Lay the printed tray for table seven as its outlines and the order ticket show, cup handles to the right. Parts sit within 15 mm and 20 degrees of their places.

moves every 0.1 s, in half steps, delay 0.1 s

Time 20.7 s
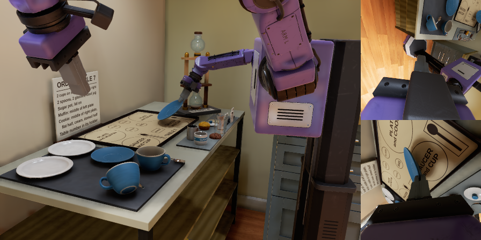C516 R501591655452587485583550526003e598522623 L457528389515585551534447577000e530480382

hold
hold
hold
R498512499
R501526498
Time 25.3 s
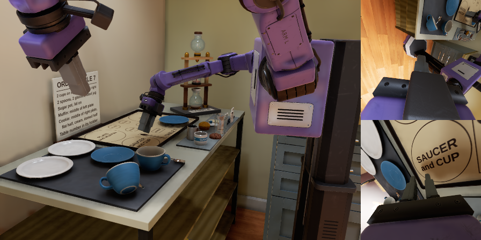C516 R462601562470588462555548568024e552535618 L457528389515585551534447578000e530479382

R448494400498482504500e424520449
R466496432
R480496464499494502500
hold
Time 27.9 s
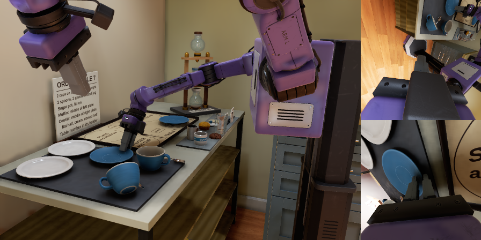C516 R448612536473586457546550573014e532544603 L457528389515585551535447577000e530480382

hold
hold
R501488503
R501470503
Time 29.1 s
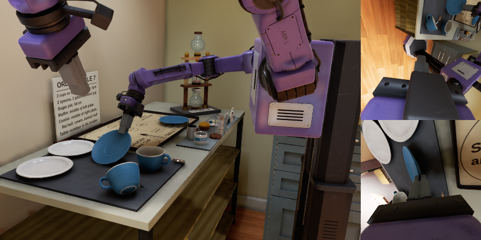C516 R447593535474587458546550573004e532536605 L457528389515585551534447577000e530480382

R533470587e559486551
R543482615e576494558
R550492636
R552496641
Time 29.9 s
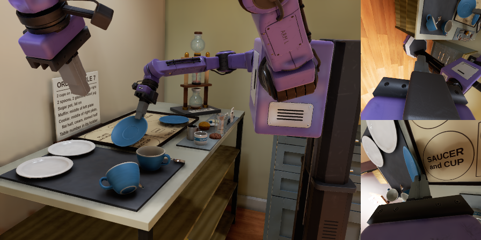C516 R460589568474587458546550573004e553532619 L457528389515585551534447577000e530480382

R525516565
R513516536
R505512515
hold
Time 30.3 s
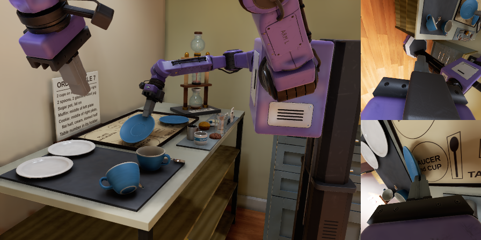C516 R464591581474587458546550573004e560531622 L457528389515585551534447577000e530480382

hold
hold
hold
R501512498
R502526501e501514498
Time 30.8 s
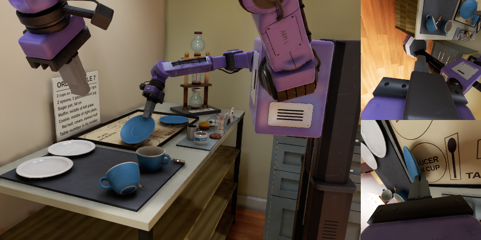C516 R465591582474587458546550573004e560531622 L457528389515585551534447577000e530480382

R507544509
R513552521499500502500
R518562529
R522574535
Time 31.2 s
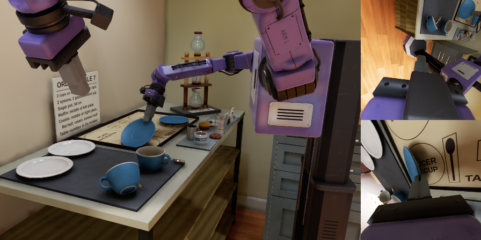C516 R465597583472586456545552573004e562534622 L457528389515585551534447577000e530479382

R520578534
R516574528507500494510
R511564520
R506550511506500496510
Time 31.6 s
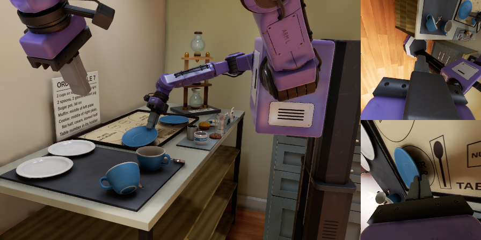C516 R469608588472585456545552572015e563536622 L457528389515585551535447577000e530479382

R502524505
hold
hold
hold
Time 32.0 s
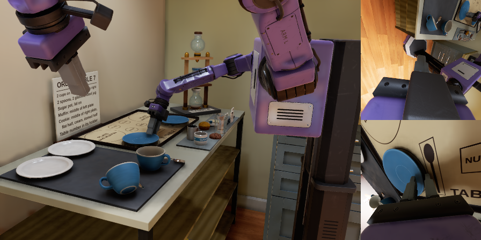C516 R469613588473586457546550573023e562537621 L457528389515585551534447577000e530479382

hold
R504486506
R506470507500502500500
R498448495500508500500
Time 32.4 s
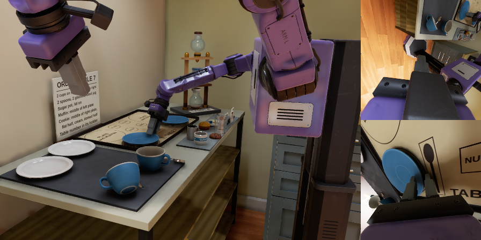C516 R469612589473587458546550573023e563536622 L457528389515585551534447577000e530479382

R483438473501516503500
R460448434501522503500e480496496
R440468404500528504496e460508488
R427486379500532506500e434518477
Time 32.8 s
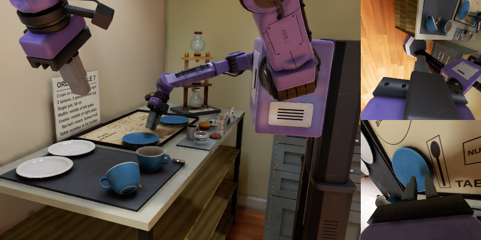C516 R467604586470587460550550570023e563534622 L457528389515585551535447577000e530479382

R419492371499534508500e422516470
R420494369499536508500e416516463
R420494369498536510500e411516454
R420494369496536509500e406518444
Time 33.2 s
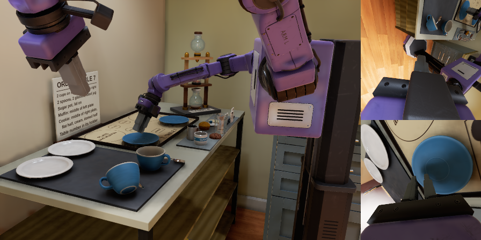C516 R453602564459585467562552559019e548537616 L457528389515585551534447577000e530480382

R420494369495534511500e403524431
R420494369494534510500e404522423
R420494369495534511500e408524414
R420494369493534512500e412522405
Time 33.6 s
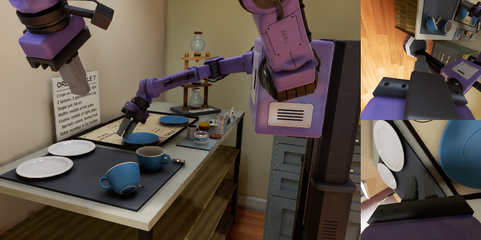C516 R441601543449582474569557545019e533541605 L457528389515585551534447577000e530480382

R420494369493534512500e416524394
R420494369492534514500e423524383
R422494370492534514500e431524374
R424494371489532515500e439520366
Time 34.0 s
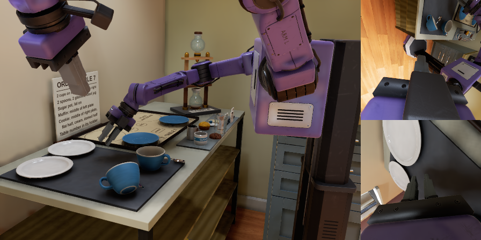C516 R429601525441578480572562531019e522543592 L457528389515585551535447578000e530480382

R427496379489530515500e451520363
R441496402491524511500
R459498431494516508500
R477498462498510506500
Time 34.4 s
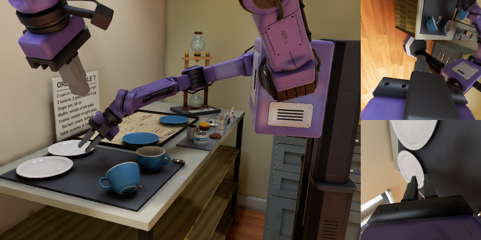C516 R416600504432572487571569515019e513546568 L457528389515585551534447577000e530480382

hold
hold
hold
hold
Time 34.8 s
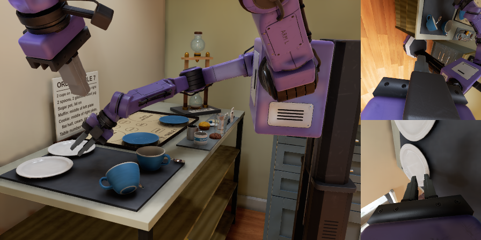C516 R414599500430571488570571512019e512546564 L457528389515585551535447577000e530480382

hold
hold
R496524500
R492546499
R488562497
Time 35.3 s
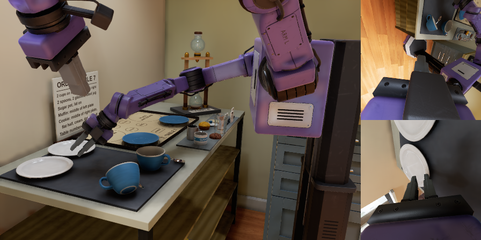C516 R414602500430571488570571512019e512547563 L457528389515585551534447577000e530480382

R488558497e504524469
R488548497
R489538500
R482522497
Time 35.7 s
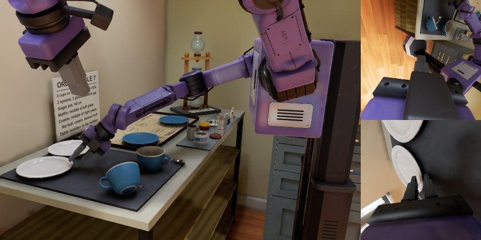C516 R412610500430571488570571512019e512550559 L457528389515585551534447577000e530480382

R477512497
R478504495
R482502497500500500481
hold
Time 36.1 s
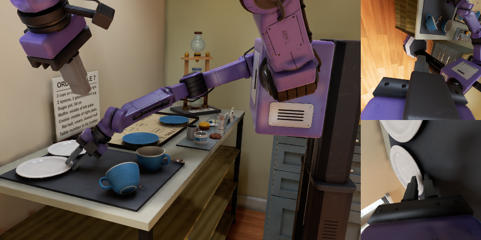C516 R409612499431571488570570512017e512550553 L457528389515585551535447577000e530480382

hold
hold
hold
hold
R502500501
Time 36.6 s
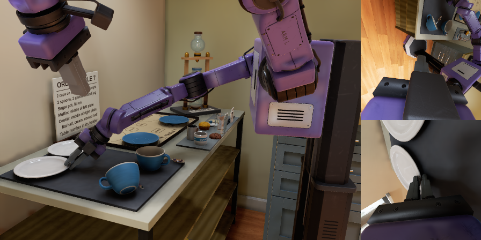C516 R408612499430570488569571512010e512550552 L457528389515585551534447577000e530480382

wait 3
R504484502500500494500
R508466501502500490500
R512440503502500484500
R516420502503500477500e489464515
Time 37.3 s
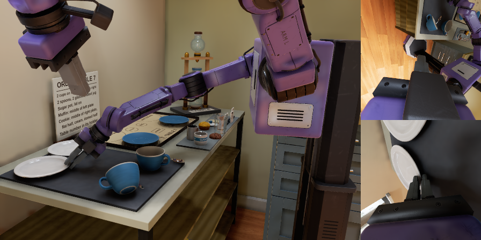C516 R408610499431571488570570512010e512549553 L457528389515585551534447577000e530480382

R520404504504500474500e488458512
R520394504504500474500e488452508
R520398504504500474500e487450499
R516404502504500476500e490450492
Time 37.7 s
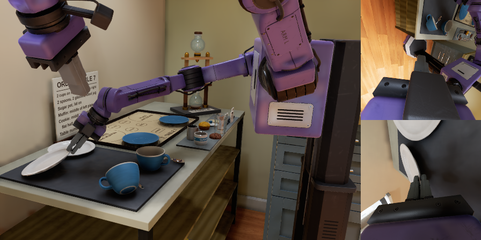C516 R411595500441580490579560513006e510541556 L457528389515585551534447577000e530480382

R513418501e490458492
R507430503502498490500e494466498
R505432519502494496500e499474523
R504428543499492502500
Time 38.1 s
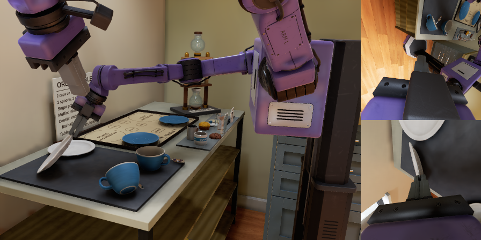C516 R413583500450586491585551515005e508535556 L457528389515584551534447577000e530480382

R510438580498488504500
R514456612498486504500e521500615
R518478633500486504500e531514623
R519490642500484504500
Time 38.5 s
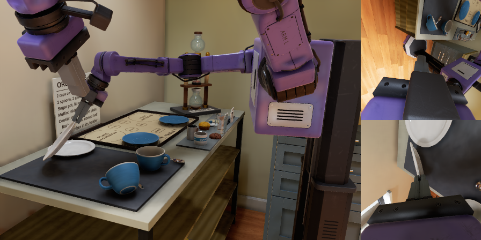C516 R414575510451586488584551519005e509533566 L457528389515584551534447577000e530480382

R520494645500484504500
R520492645499484502500e551512606
R521494647499484502500e553512596
R521492647501486503500e555512586
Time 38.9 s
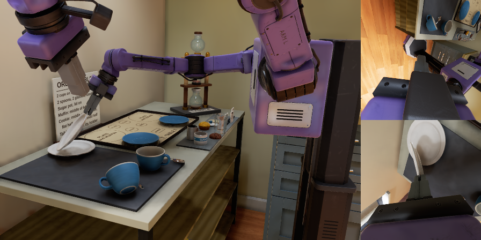C516 R417574532452586483582551527005e516536584 L457528389515584551534447577000e530480382

R519494647500484504500e556508580
R519494647500484504500e555506571
R520494645498484504500e552504563
R520494645500486504500e547500554
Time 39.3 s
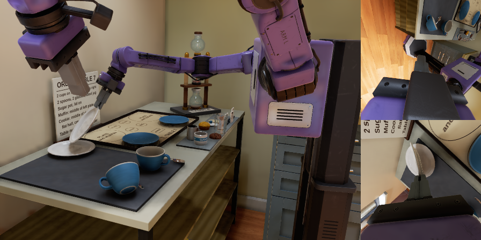C516 R421574555454586479579551535005e524537597 L457528389515584551534447577000e530480382

R520492645500486504500e544500546
R521494643500486504500e538502538
R519498636499486502500
R518506624499486502500
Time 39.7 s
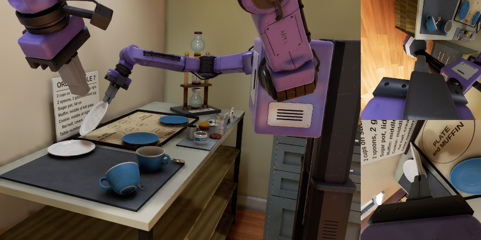C516 R424574578455586475575551541005e531537604 L457528389515585551534447577000e530480382

R514518601501490503500
R511530578500492504500
R510536550
R506532528
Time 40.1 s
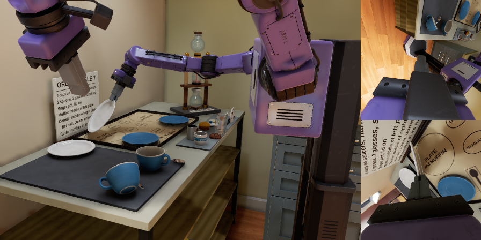C516 R426578598457586472572551547005e534538606 L457528389515585551534447577000e530480382

R504520512499498502500
hold
hold
R503494499
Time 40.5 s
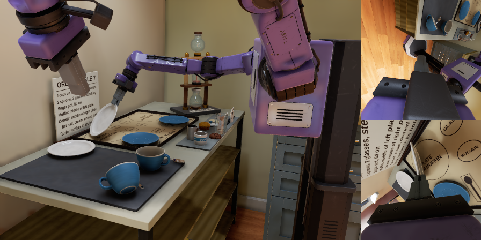C516 R427582600458586472572551548005e534539606 L457528389515585551534447577000e530480382

hold
hold
R503494499498500504500
R501496498
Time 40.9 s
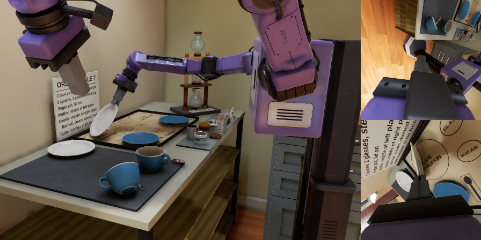C516 R427582600458586472571551548005e534539606 L457528389515585551534447577000e530480382

R501508498
R504522502497500503500
R516536509495500507500e520528510
R529544519492500510500e540532523
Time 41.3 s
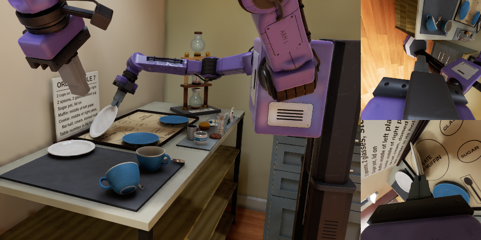C516 R427585600456585471571553547005e535540607 L457528389515585551534447577000e530480382

R539560525492500514500e554538531
R540578528489500515500e557532530
R536594524489500515500e547532522
R524600516489500515500
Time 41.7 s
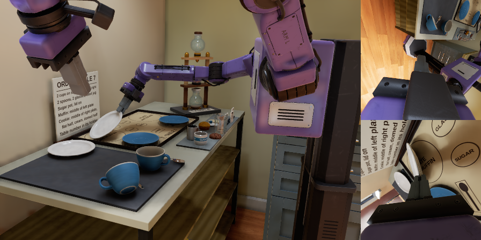C516 R433593604449579466566561544005e542545610 L457528389515585551535447577000e530480382

R514594508490500513500
R506584502494502510510
R501568498495502507505
R499552497496500505512
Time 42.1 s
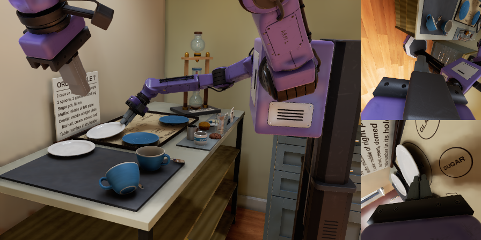C516 R435609605442572462560570540007e547552611 L457528389515585551535447577000e530480382

R496530498
R498514499
hold
hold
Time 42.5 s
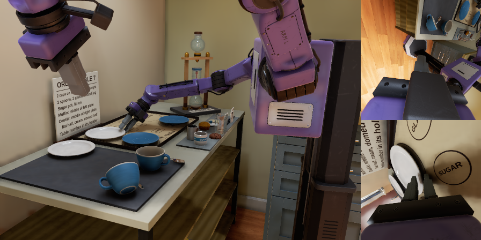C516 R434613605441570460559571539019e546554609 L457528389515585551534447577000e530480382

hold
hold
hold
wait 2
R512482507
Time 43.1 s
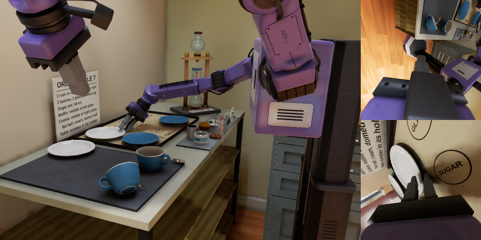C516 R434613605441571460559571539019e546554609 L457528389515585551534447577000e530480382

R520466508500502500500
R519450486502506496500
R509448447502510494500
R487456406504512491500
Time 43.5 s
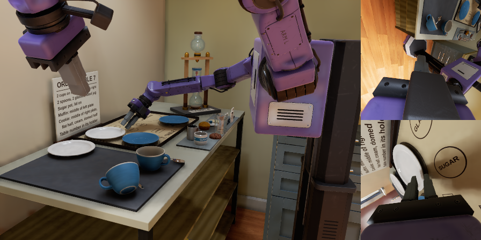C516 R437606603441572462561570538019e551550613 L457528389515585551535447577000e530480382

R471472377505516489504e474482494
R459482364505518489500e453492478
R455488358505518489500e440498466
R454488360505518489500e432498456
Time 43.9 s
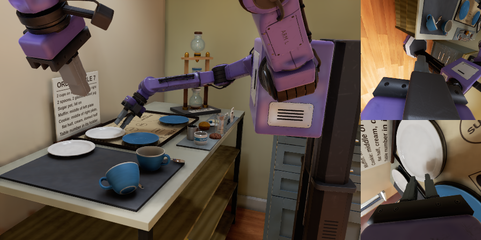C516 R431603583443576470568565534023e545547611 L457528389515585551534447577000e530480382

R455488358505518489500e425496447
R454488360506520490500e420496436
R457488363506520492500e421496430
R463490385505518493500e433498433
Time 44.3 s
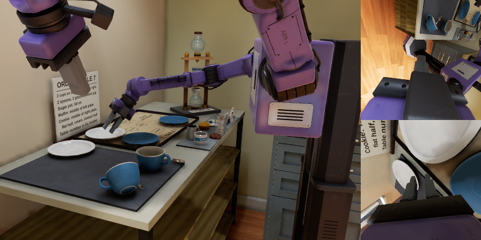C516 R424601561445580478575560529023e532547602 L457528389515585551535447577000e530480382

R472492410504514495500
R483494447
hold
hold
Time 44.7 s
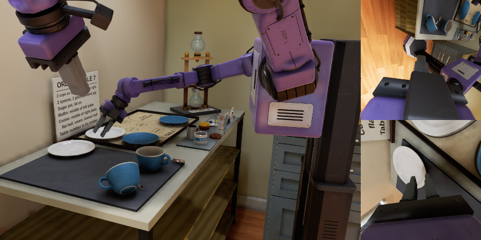C516 R420600549445582483578557525023e526546595 L457528389515585551534447577000e530480382

R501500498
R500500500
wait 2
R494524498
R491546496
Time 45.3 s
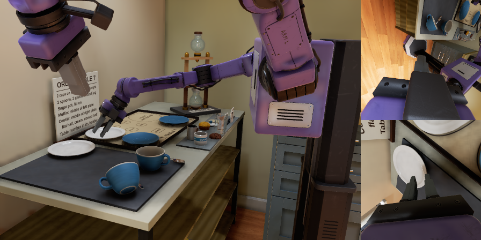C516 R420600549445582483578558525023e525547595 L457528389515585551534447577000e530480382

R488562493
R488558493e492526473
R487548495
R489536495
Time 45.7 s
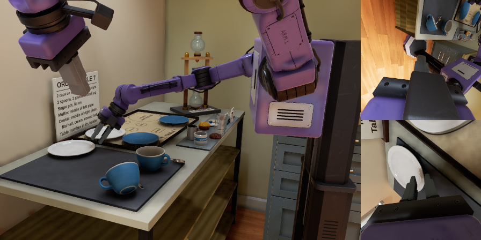C516 R418609548445582483578557525023e524550590 L457528389515585551534447577000e530480382

R484522496
R480512492
R479504493
R483502493
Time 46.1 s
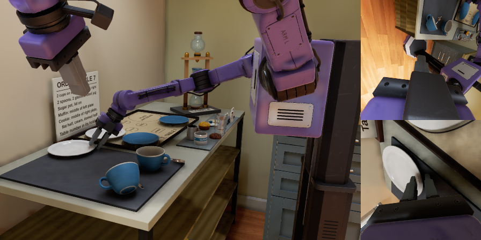C516 R416612547445582483578557525023e523551588 L457528389515585551535447577000e530480382

R490502498
R496502500500500500477
hold
R497502501
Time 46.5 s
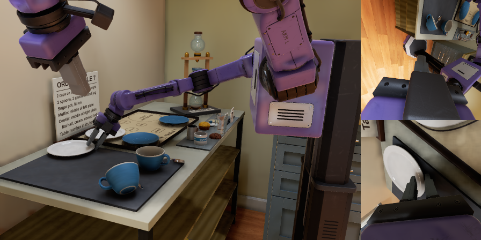C516 R414612547446582482578557525014e521551585 L457528389515585551535447577000e530480382

hold
hold
hold
R503482499
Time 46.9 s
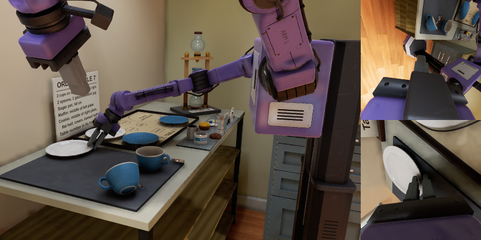C516 R414612547445581482578558525014e521551585 L457528389515585551534447577000e530480382

R504462500502500496500
R502436501502500494500e495474511
R500420500504500491500e490468504
R490404498502500490500e483460495
